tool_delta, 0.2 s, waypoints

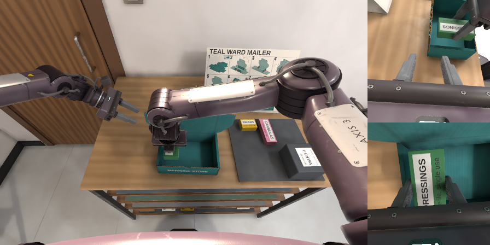R -44 580 332, 1 96 30, 100 -1 -2, 54. L -186 508 417, 77 64 -2, -3 0 -100, 44. Base. Head 0 53. Camera 687, 0 80 60, 100 0 0

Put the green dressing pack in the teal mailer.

R500501500500500500494 L501500501 B500500500 E499499
